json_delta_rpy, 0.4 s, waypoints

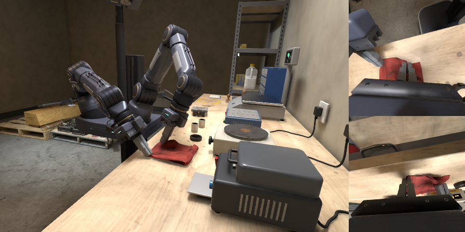R 472 406 18, 1 62 -79, -100 7 4, 2. L 381 435 35, 10 -36 -93, -94 27 -21, 3. Camera 1036 672 321, -92 -28 -27, -30 95 3

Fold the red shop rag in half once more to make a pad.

{"right": {"position": {"x": -1.4, "y": 0.2, "z": 12.2}, "rotation": {"roll": 0.4, "pitch": 1.0, "yaw": -2.5}, "grip": 0.01}, "left": {"position": {"x": 1.1, "y": 5.1, "z": 10.9}, "rotation": {"roll": 0.4, "pitch": -0.7, "yaw": -2.3}, "grip": 0.02}}
